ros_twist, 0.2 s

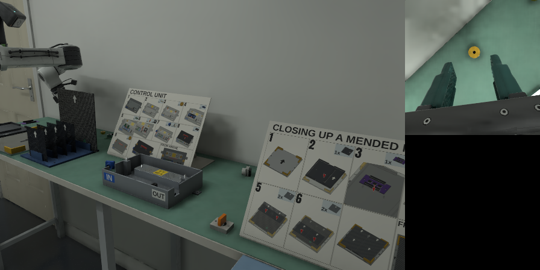R 702 420 102, 45 -2 -89, -4 -100 0, 51. Base. Camera 579 -1300 452, 45 85 -29, 89 -46 1

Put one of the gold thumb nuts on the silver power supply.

twist: {linear: {x: 0.094, y: -0.006, z: -0.120}, angular: {x: -0.02, y: 0.07, z: 0.02}}
gripper: {position: 0.051}
cmd_vel: {linear: {x: 0.000, y: 0.000}, angular: {z: 0.00}}
